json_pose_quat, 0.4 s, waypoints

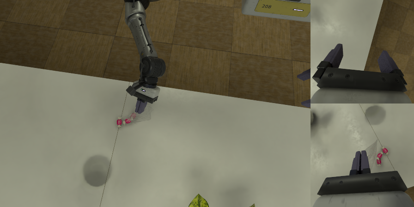R 549 -503 184, 69 -18 -70, -31 -95 -6, 1. L 445 67 315, 3 -52 -86, -100 -8 2, 94. Base. Camera 969 -375 1160, -42 -7 -91, -16 99 0
{"right": {"position": [0.549, -0.503, 0.184], "rotation": [0.032, 0.910, -0.155, 0.383], "gripper": 0.001}, "left": {"position": [0.445, 0.067, 0.315], "rotation": [0.188, 0.710, -0.651, 0.193], "gripper": 0.094}, "base": [0.000, 0.000, 0.000]}

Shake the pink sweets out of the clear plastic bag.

{"right": {"position": [0.542, -0.398, 0.176], "rotation": [0.032, 0.911, -0.155, 0.380], "gripper": 0.000}}
